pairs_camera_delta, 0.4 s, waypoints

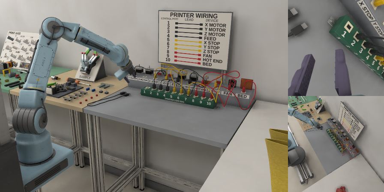R -59 -108 1580, 36 54 76, 77 -64 9, 35. Base. Camera 1419, -1 -94 -34

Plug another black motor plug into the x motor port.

position x=-24 y=+10 z=-1 rotation rx=+19.3 ry=+13.0 rz=+13.5 | base forward=+0 left=-1 turn_left=+0.0
